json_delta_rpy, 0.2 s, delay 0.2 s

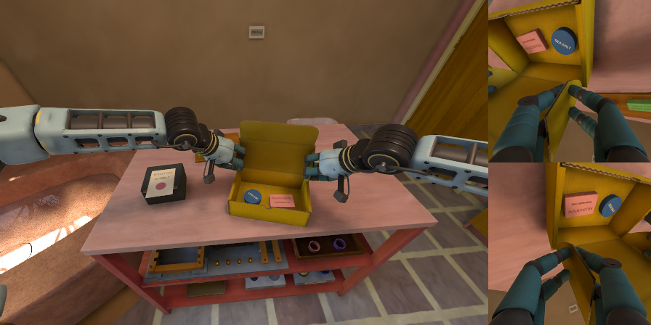R 550 -108 141, 51 38 -77, -20 92 32, 0, tips 19 -4 130, 19 10 131, -19 9 131, -19 -6 129. L 552 107 141, 50 -39 -77, 21 92 -33, 0, tips 19 5 131, 19 -10 131, -19 -9 132, -19 5 129. Base. Head 10 41. Camera 136 14 510, 74 13 -66, 17 -99 0

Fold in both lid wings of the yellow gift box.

{"right": {"position": {"x": -6.2, "y": -0.6, "z": -9.5}, "rotation": {"roll": 1.5, "pitch": -7.2, "yaw": 3.0}}, "left": {"position": {"x": -7.3, "y": 1.0, "z": -8.6}, "rotation": {"roll": -1.2, "pitch": -6.8, "yaw": -3.1}}}
